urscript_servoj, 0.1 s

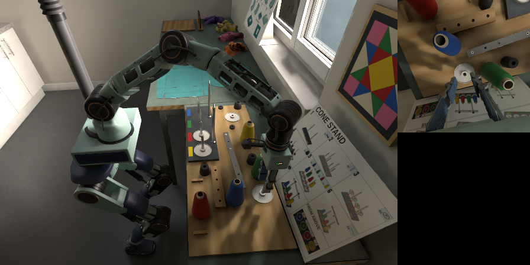R joints 6 52 -36 69 30 69 -43, 581 -268 92, -1 0 -100, 0 100 0, 40. Torso joints 276. Base. Camera 352 -696 727, 2 74 -67, 100 -6 -3
servoj([0.1066, 0.9005, -0.6361, 1.2062, 0.5161, 1.1999, -0.7422])
rq_move(181)
set_torso([0.276])
set_base([0.000, 0.000, 0.0000])

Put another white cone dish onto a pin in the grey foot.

servoj([0.1070, 0.9074, -0.6331, 1.2060, 0.5179, 1.1929, -0.7413])
